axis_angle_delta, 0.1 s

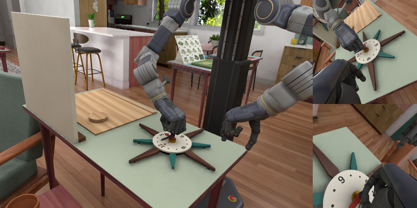R 439 82 826, 0 1 -100, -22 98 1, 0, tips 17 40 106, 20 50 107, 7 45 63, -10 43 56, -22 41 51. L 430 301 898, 0 0 -100, -13 99 0, 35, tips 15 -12 124, 15 -81 126, 7 -44 75, -10 -40 66, -22 -39 60. Base. Camera 1006 496 1217, -70 -62 -37, -68 73 6

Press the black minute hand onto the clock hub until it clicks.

right position: -0.1 -0.1 -1.6; rotation: -0.96 0.22 0.19 0.6; thumb: 0.4 2.3 -1.7; index: 0.5 -2.0 -1.6; middle: 0.0 0.0 0.1; ring: 0.0 0.0 0.0; little: 0.0 0.0 0.0
left position: 0.1 0.0 0.0; rotation: -0.37 0.93 0.04 0.1; gripper: 3.5; thumb: 0.0 0.0 0.0; index: 0.1 0.1 0.0; middle: 0.0 0.0 0.0; ring: 0.0 0.0 -0.1; little: 0.0 0.0 0.0
base: 0.0 0.0 0.0
